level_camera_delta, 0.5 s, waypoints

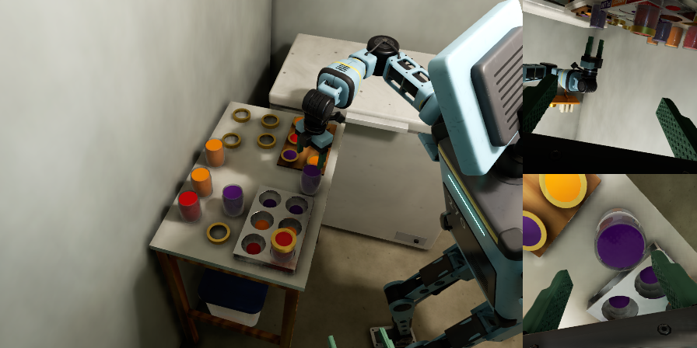R 160 912 894, -1 100 1, 63 1 -78, 80. L 205 855 310, -16 19 97, -99 -1 -16, 100. Base. Camera 1054, 1 74 67, 100 -1 0

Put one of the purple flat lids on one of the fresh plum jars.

R557546666501488498500 L501502501500500499500
